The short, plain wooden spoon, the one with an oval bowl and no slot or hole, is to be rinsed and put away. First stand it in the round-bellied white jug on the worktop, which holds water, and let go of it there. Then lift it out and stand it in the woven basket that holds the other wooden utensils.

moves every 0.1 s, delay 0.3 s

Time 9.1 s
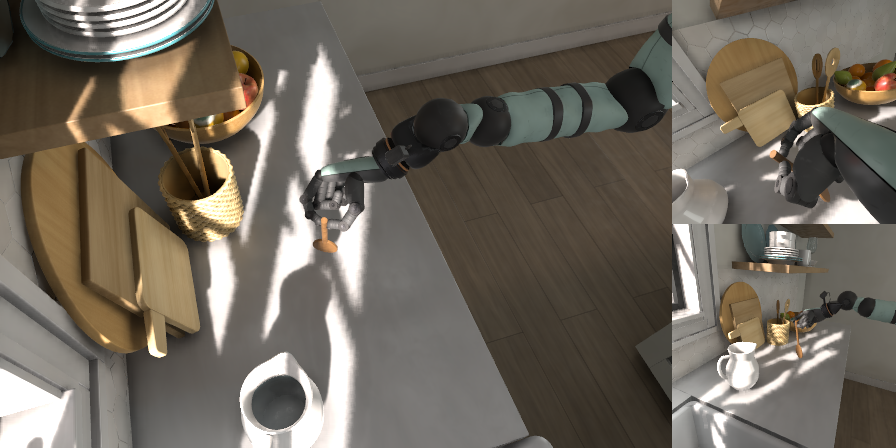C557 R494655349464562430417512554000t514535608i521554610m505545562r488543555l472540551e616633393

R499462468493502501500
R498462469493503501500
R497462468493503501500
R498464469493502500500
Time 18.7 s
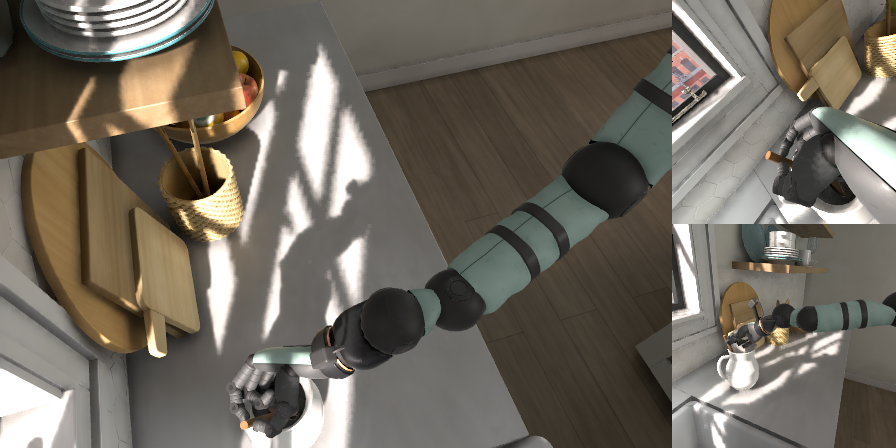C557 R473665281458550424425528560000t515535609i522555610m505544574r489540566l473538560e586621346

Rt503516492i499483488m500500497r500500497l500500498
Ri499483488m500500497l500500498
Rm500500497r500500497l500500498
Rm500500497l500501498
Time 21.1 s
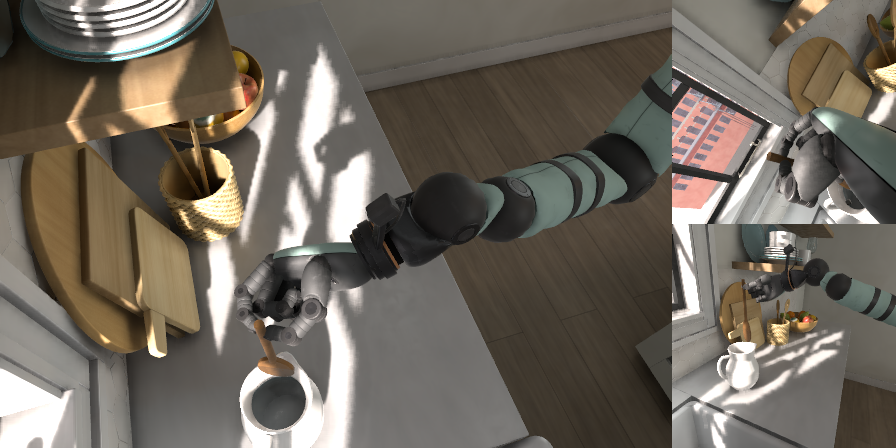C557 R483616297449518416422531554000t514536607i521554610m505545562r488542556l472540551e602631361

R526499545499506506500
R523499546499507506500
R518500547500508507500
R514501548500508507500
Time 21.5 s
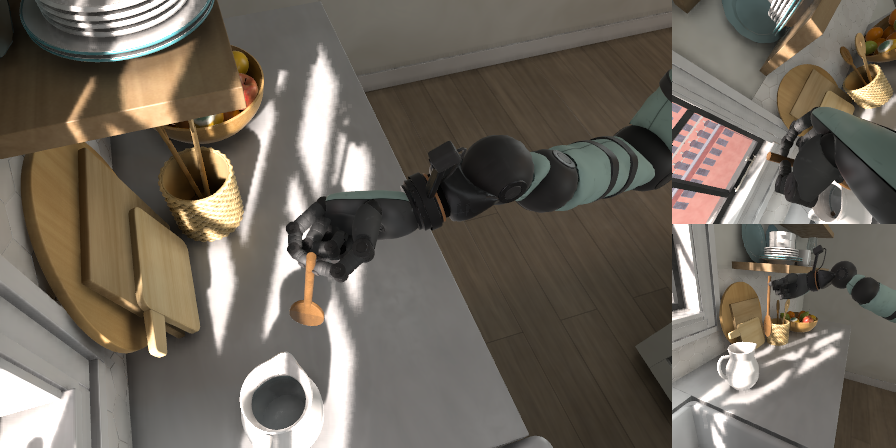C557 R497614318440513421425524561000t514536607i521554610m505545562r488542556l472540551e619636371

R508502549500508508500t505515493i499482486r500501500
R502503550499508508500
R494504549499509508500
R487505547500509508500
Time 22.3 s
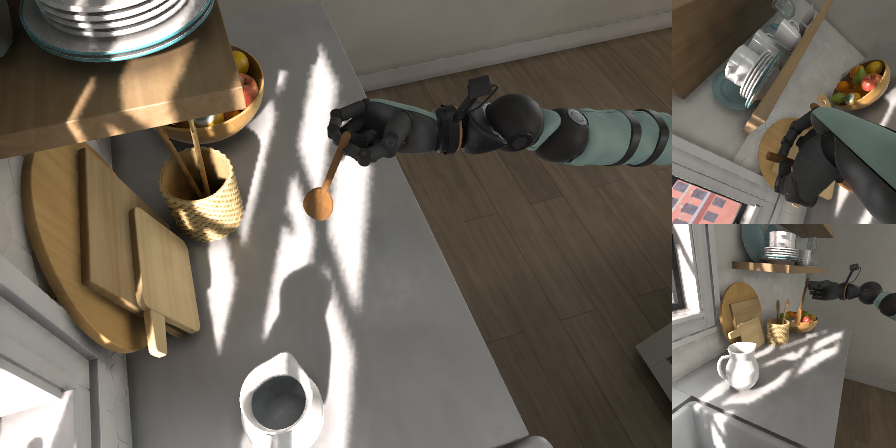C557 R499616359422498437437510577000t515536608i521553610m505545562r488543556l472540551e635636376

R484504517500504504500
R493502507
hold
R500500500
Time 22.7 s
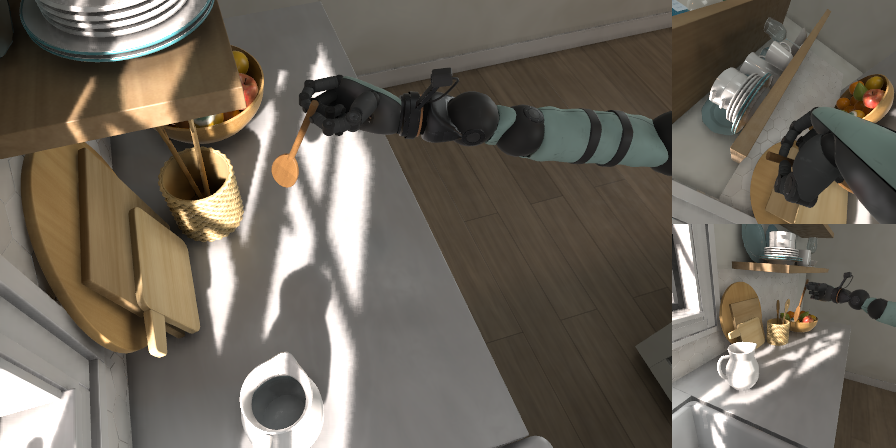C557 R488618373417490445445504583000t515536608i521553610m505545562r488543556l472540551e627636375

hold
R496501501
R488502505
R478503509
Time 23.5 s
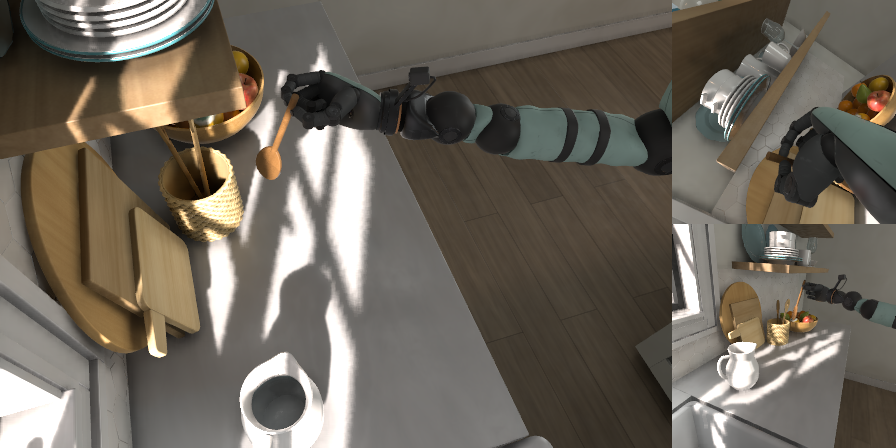C557 R480619377417489446445504584000t515536608i521553610m505545562r488543556l472540551e618635376

R462508516
R464510515
R469513513500501499500
R476520510
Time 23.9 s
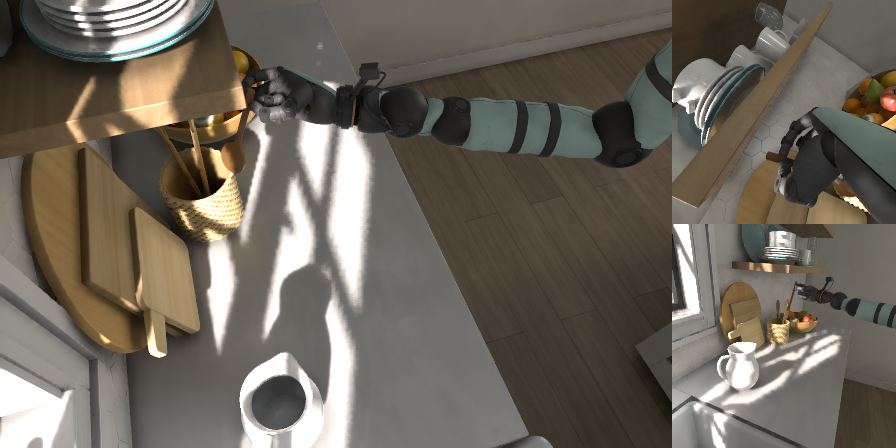C557 R463623384417489446445504584000t515536608i521553610m505545562r488543556l472540551e601632379

R484527506t506515493i499482485
R492532504499500499500
R497536502498500498500
R499538502498501496500
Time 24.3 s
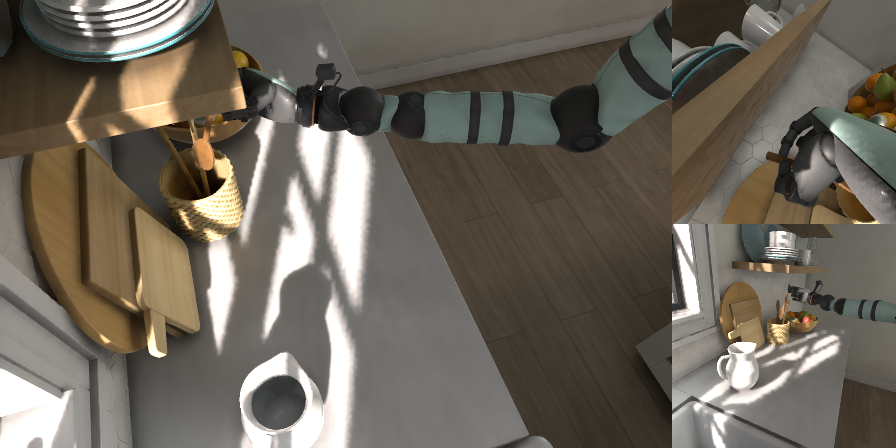C557 R451630389416489446446504584000t515536608i521553610m505545562r488543556l472540551e588627382

R499537502498501495500
R498533502497501495500
R498529503497502495500
R498524502497501495500
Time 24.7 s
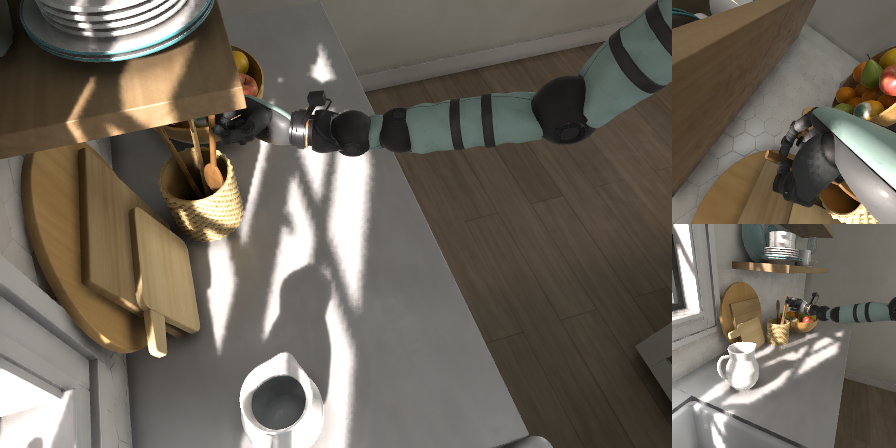C557 R449649390415492447447509584000t516536608i521553610m505545562r488543556l472540551e583625383

R499520502498501496500
R500514502
R501509500
R501506499
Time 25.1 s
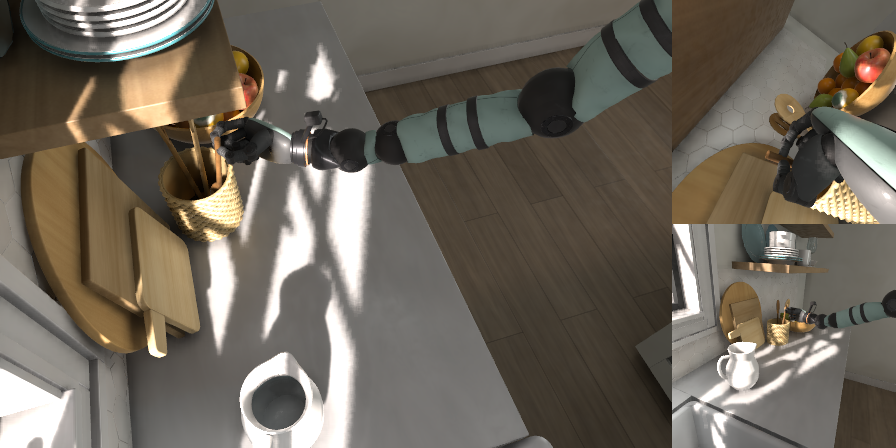C557 R448659391414494449449516584000t516536608i521553610m505545562r488543556l472540551e578622383

hold
hold
hold
Rt502509497i499489492
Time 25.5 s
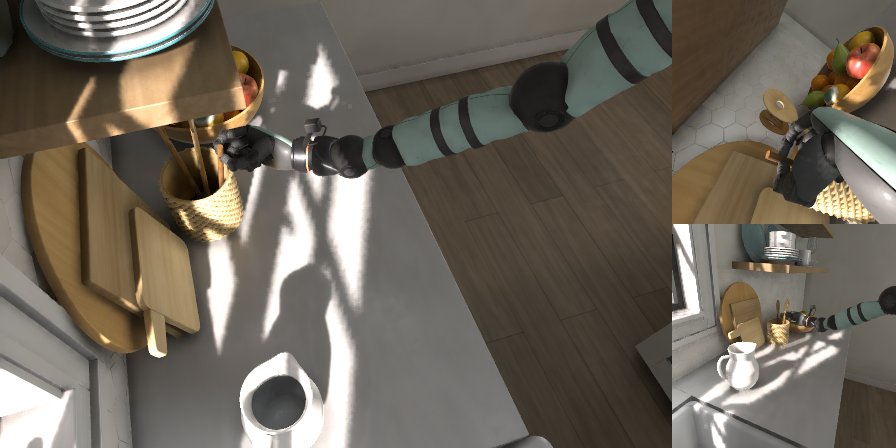C557 R449663391414495449449516585000t516536608i521553610m505545562r488543556l472540551e576621383

Rt500501500i500499500
Rt500499500i500501500
hold
Rt500499499i500501499
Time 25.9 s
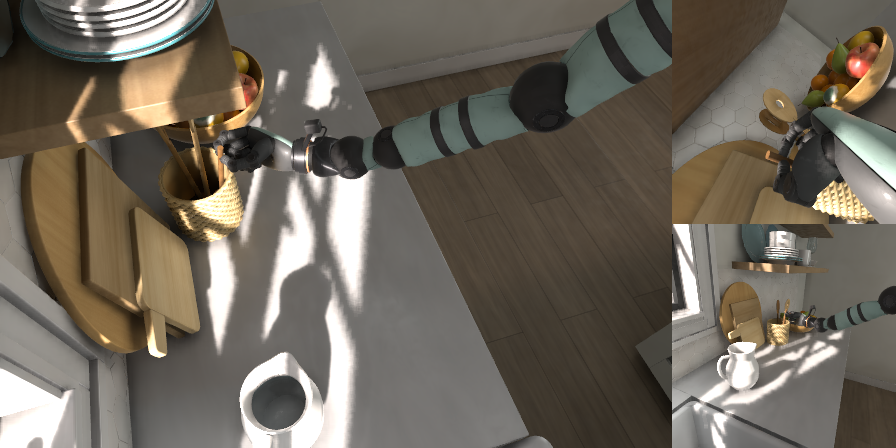C557 R449663391414495449449516585000t515535608i521554610m505545562r488543556l472540551e576621383

Rt500499500
Rt500495500i500504500
Rt500492501i501510500m500499505r500498504l500498504
Rt500492500i501511500m500498507r500497506l500499504
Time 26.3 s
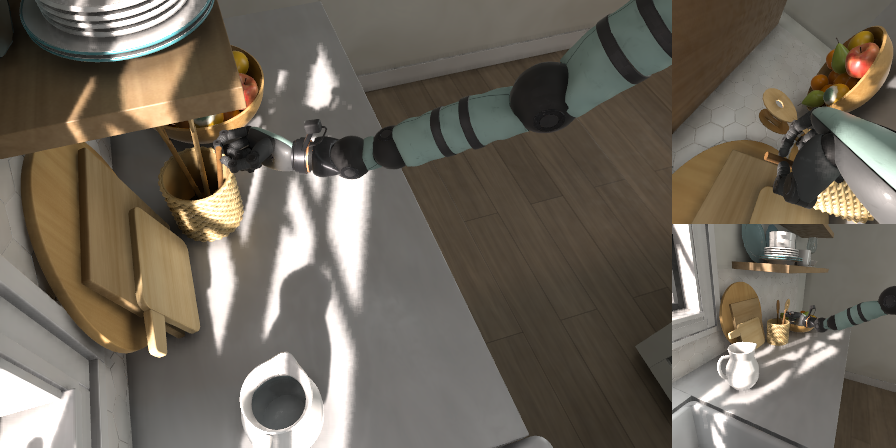C557 R449663391414495449449516585001t515534608i522555610m505545562r488543556l472540551e576621383

Rm500499508r500497507l500499505
Rt500499500m500500506r500499506l500499505
Rm500500505
R502500502t500497500i500504500m500500503l500499503
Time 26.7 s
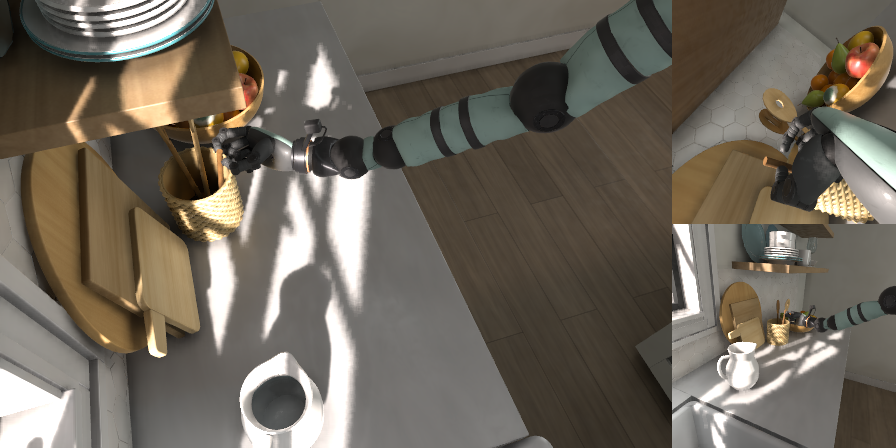C557 R449663391414495449449516585014t515525608i523566610m505543569r489540562l473539555e576621383

R507501505t500493501i501507500r500500501
R514502509t500492500i501508500
R520501511
R525499511t500499500i500501500
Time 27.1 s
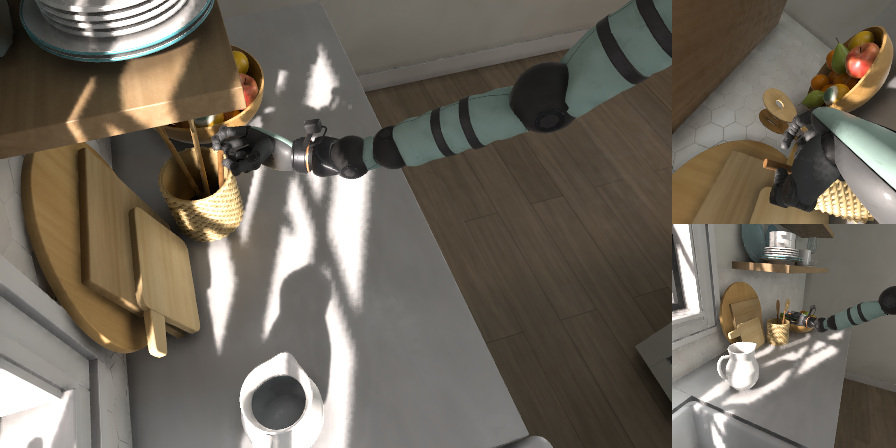C557 R449663392414495449449516585017t515524608i523569610m505543574r489540565l473537559e578622384

R531494508t500497500i500502500
R536487503t500494505i500506505
R540480499t500491509i501507508
R542476496t500490513i501510513
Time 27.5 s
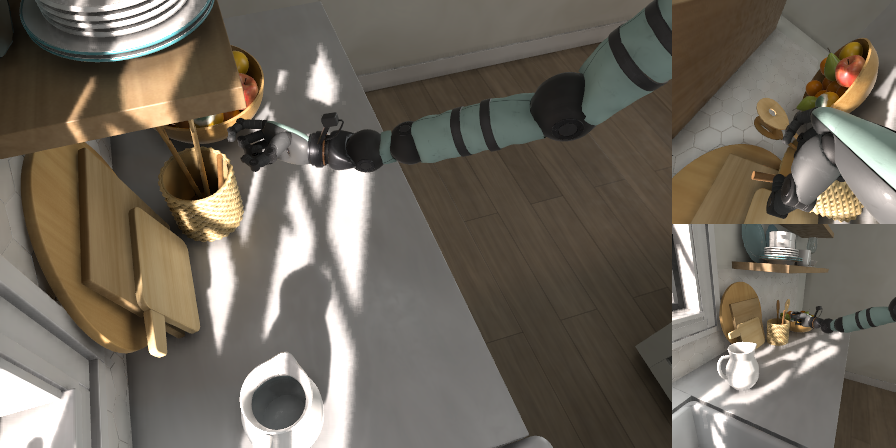C557 R459662396414496449449517585026t515518608i523575610m505543574r489540566l473537559e593629384

R541475495t500492511i500508511
R537477495t500490506i501508506
R530481496i501508502
R521488497t500495500
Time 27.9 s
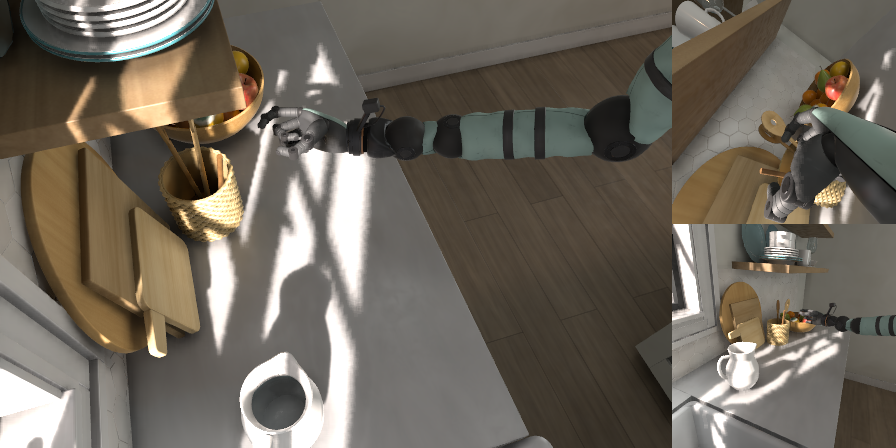C557 R477654395414496449450517585043t515507620i524587622m505543574r489540566l473537559e616635379

R509494499t500497500
hold
hold
hold
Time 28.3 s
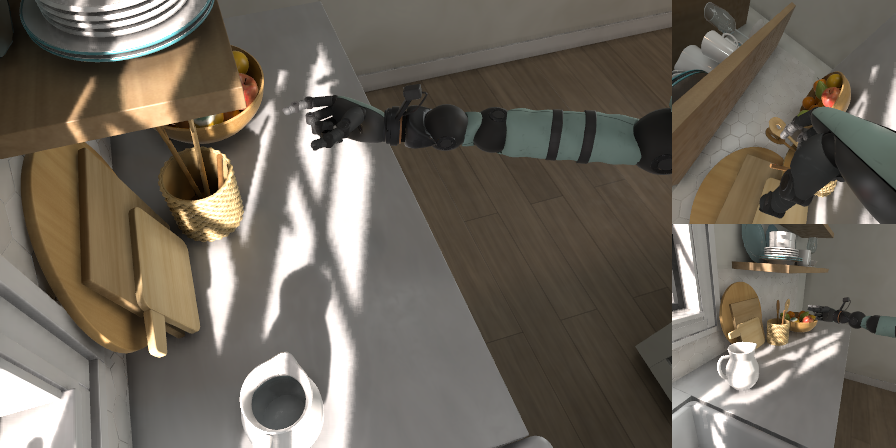C557 R489647394414496449450517585056t515498624i525596626m505543574r489540566l473537559e626636376

hold
hold
hold
hold
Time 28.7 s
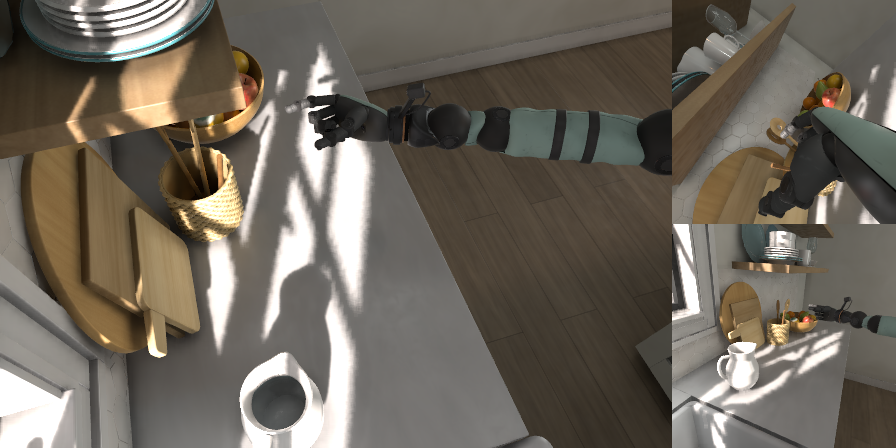C557 R489646394414495449449516585058t515497624i525596626m505543574r489540566l473537559e626636376

hold
hold
hold
hold
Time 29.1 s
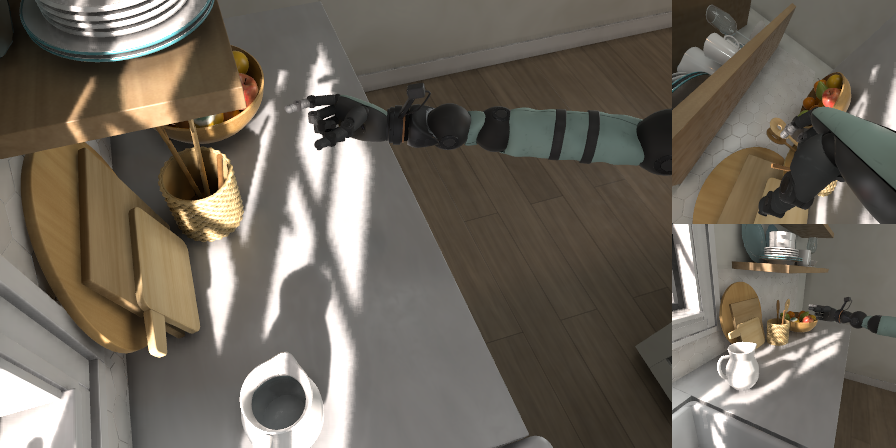C557 R489646394414495449449516585058t515497624i525596626m505543574r489540566l473537559e626636376

hold
hold
hold
hold
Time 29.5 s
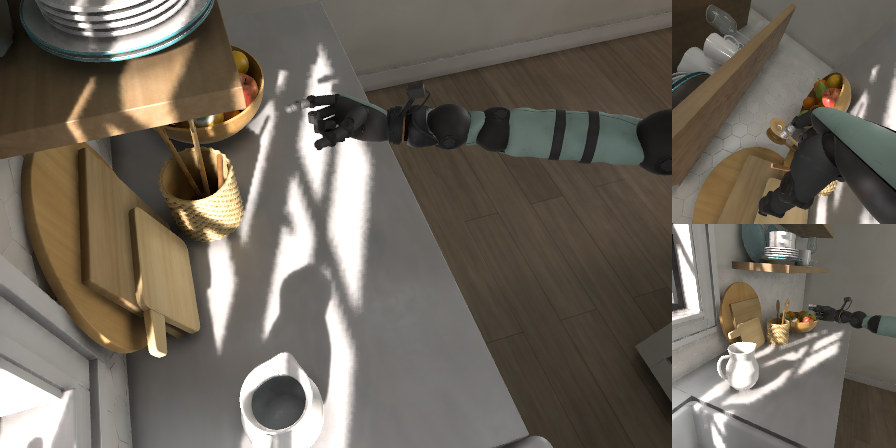C557 R489646394414495449449516585058t515497624i525596626m505543574r489540566l473537559e626636376

hold
hold
hold
hold
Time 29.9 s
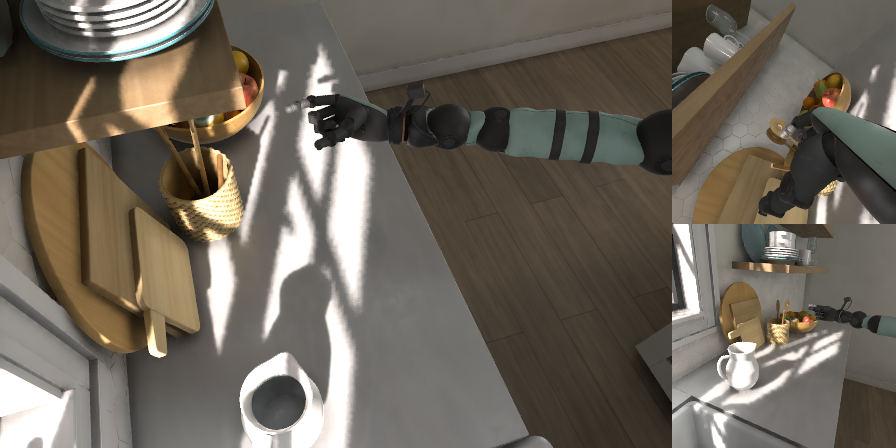C557 R489646394414495449449516585058t515497624i525596626m505543574r489540566l473537559e626636376

done
